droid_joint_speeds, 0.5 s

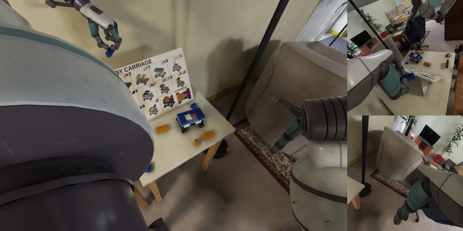R joints 56 9 -46 122 6 -115 49, 597 74 999, 0 0 -100, 100 0 0, 119, tips 21 -14 152, 30 130 154, 6 130 155. L joints 29 132 -75 95 15 65 56, 245 752 1081, -3 -13 -99, -75 66 -7, 1, tips 24 -42 134, 27 -72 136, 9 -55 79. Torso joints 498. Base. Head 58 53. Camera 143 63 1456, 31 51 -80, 85 -52 0

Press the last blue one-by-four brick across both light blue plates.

[0.00, 0.00, 0.00, 0.00, 0.00, 0.00, 0.00, 0.00, 0.000, 0.000, 0.000, 0.000, 0.000, 0.000, 0.000, 0.000, 0.000, 0.02, 0.18, 0.07, 0.20, -0.38, 0.26, -0.35, 1.00, 0.000, 0.000, 0.000, 0.000, 0.000, 0.000, 0.000, 0.000, 0.000, 0.000, 0.000, 0.000, 0.000, 0.00, 0.00]
